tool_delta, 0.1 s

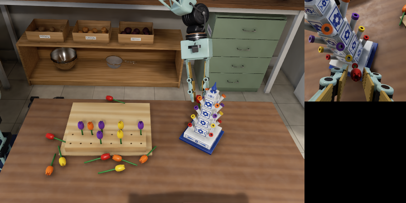R 239 731 869, 11 84 -54, -90 31 29, 34. Base. Camera 870, 3 66 75, 100 -5 0

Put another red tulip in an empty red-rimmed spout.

R495506471503503487500 B500500500
